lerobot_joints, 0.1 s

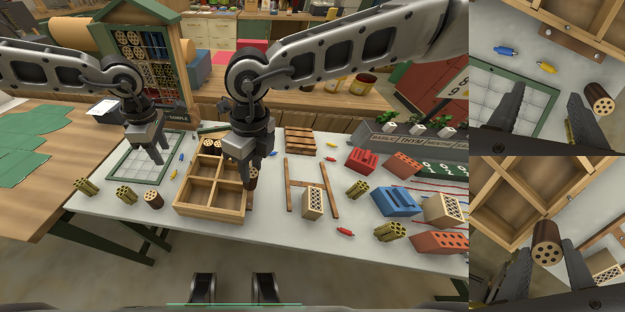R joints 113 18 -108 111 -68 79 36, 334 -39 145, -9 -10 -99, 77 -64 0, 35. L joints 117 45 -125 110 -76 70 -31, 418 205 115, 0 0 -100, -100 -5 0, 50. Torso joints 393. Base. Head 0 49. Camera 119 0 443, 66 0 -75, 0 -100 0
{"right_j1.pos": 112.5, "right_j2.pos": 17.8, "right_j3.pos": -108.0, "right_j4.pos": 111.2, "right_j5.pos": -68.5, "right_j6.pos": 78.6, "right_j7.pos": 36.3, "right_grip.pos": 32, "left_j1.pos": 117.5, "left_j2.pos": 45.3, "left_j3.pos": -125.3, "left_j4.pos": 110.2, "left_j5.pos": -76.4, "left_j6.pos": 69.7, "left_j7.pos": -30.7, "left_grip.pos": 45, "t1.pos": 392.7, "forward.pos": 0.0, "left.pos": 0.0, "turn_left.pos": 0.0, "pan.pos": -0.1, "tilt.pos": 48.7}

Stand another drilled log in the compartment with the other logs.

{"right_j1.pos": 110.1, "right_j2.pos": 9.7, "right_j3.pos": -107.0, "right_j4.pos": 95.9, "right_j5.pos": -67.4, "right_j6.pos": 81.3, "right_j7.pos": 30.1, "right_grip.pos": 25, "left_j1.pos": 118.7, "left_j2.pos": 58.7, "left_j3.pos": -124.8, "left_j4.pos": 119.4, "left_j5.pos": -82.1, "left_j6.pos": 74.8, "left_j7.pos": -33.6, "left_grip.pos": 45, "t1.pos": 392.8, "forward.pos": 0.0, "left.pos": 0.0, "turn_left.pos": 0.0, "pan.pos": -0.1, "tilt.pos": 48.6}
